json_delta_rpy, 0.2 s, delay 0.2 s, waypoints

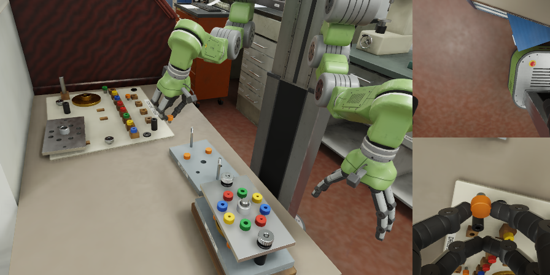R 490 -72 113, 2 -35 -94, 100 7 -1, 13, tips 19 -15 146, 18 15 146, -18 6 143, -18 -4 143. L 358 468 73, 0 0 -100, 0 -100 0, 126, tips 18 74 147, 18 -74 147, -18 -74 147, -18 74 147. Base. Camera 914 590 520, -57 -63 -53, -77 64 7

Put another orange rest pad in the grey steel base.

{"right": {"position": {"x": 13.5, "y": 104.6, "z": 0.0}, "rotation": {"roll": 0.2, "pitch": -0.3, "yaw": 4.4}, "grip": 0.00, "thumb": {"thumb_x": 0.0, "thumb_y": 16.8, "thumb_z": -7.9}, "index": {"index_x": 0.0, "index_y": -24.0, "index_z": -11.0}, "middle": {"middle_x": 0.0, "middle_y": -16.0, "middle_z": -8.1}, "ring": {"ring_x": 0.0, "ring_y": 15.6, "ring_z": -8.1}}, "left": {"position": {"x": 0.2, "y": -0.2, "z": -0.1}, "rotation": {"roll": 0.0, "pitch": -0.1, "yaw": 0.0}}}
